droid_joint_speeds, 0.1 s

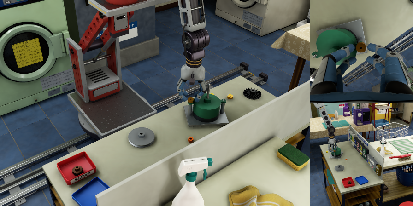R joints 2 62 99 0 19 129, 732 -18 98, 0 0 -100, -66 -75 0, 30, tips 18 -23 147, 18 23 147, -18 21 146, -18 -21 146. Torso joints 565. Base. Camera 1548 -766 911, -65 45 -61, 57 82 0

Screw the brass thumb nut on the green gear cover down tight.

[0.06, -0.01, 0.03, -0.01, -0.02, -2.19, 0.76, 0.000, 0.000, 0.000, 0.000, 0.000, 0.000, 0.000, 0.000, 0.000, 0.000, 0.000, 0.000, 0.000, 0.000, 0.000, 0.00]
